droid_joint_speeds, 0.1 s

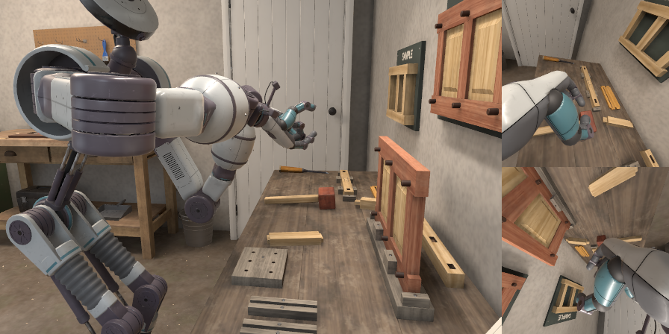R joints 115 49 -92 132 26 -38 -101, 688 48 354, 73 62 27, 5 34 -94, 41, tips 20 17 148, 21 100 149, 9 54 92. L joints 49 5 -2 139 -28 -115 89, 646 302 259, 73 -13 -67, -2 -98 18, 12, tips 24 -35 133, 26 -81 136, 9 -54 93. Torso joints 412. Base. Camera 709 -1045 466, -18 96 -22, 98 18 -2

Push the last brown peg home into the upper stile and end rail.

[-0.01, 0.02, 0.00, 0.03, -0.01, -0.01, 0.01, 0.65, 0.005, -0.013, 0.007, 0.000, 0.000, 0.000, 0.000, 0.000, 0.000, 0.00, 0.00, -0.01, 0.00, -0.01, 0.00, 0.00, 0.90, 0.000, 0.000, 0.000, 0.000, 0.000, 0.000, 0.000, 0.000, 0.000, 0.000, 0.000, 0.000, 0.00]
